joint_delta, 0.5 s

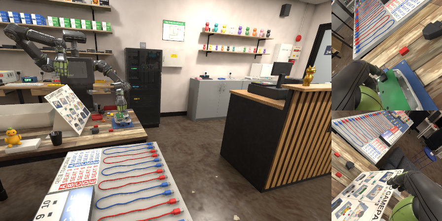R joints 142 24 -114 116 95 -69 87, 424 -44 1106, 0 0 -100, 100 0 0, 96, tips 15 -12 123, 21 106 124, 4 106 125, -13 107 122, -28 104 102. L joints 38 40 -31 90 38 -71 21, 578 291 817, -1 0 -100, -100 6 1, 68, tips 15 9 124, 15 -105 124, 6 -44 63, -10 -42 57, -22 -41 52. Torso joints 380. Base. Camera 1747 137 1244, -86 40 -32, 41 91 4

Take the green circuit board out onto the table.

L533457479494470469525485t500483502i500515504m500499499r500499499l500500500
